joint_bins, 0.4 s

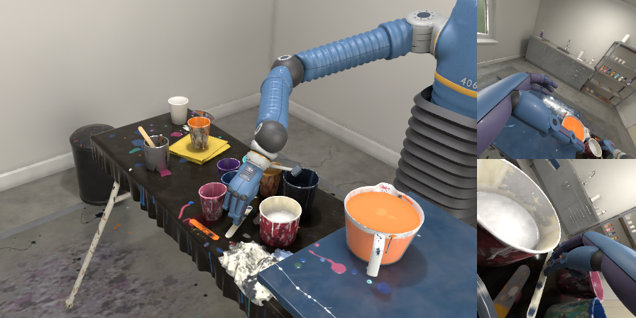R joints 84 27 -77 74 -134 56 -149, 1001 -112 18, 18 -12 -98, 93 35 13, 0, tips 15 32 144, 21 52 142, 1 35 82, -10 32 71. L joints 62 54 -1 119 61 -87 97, 686 412 513, 57 -72 -40, -77 -63 5, 116, tips 15 27 139, 23 -111 142, 6 -111 142, -11 -111 137. Torso joints 234. Camera 1629 625 809, -55 -65 -53, -78 63 3

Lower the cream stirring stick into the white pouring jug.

128 124 129 121 129 124 126 1 127 127 128 128 128 128 128 128 128 128 128 128 128 128 128 128 128 128 128 255 128 128 128 128 128 128 128 128 128 128 128 128 128
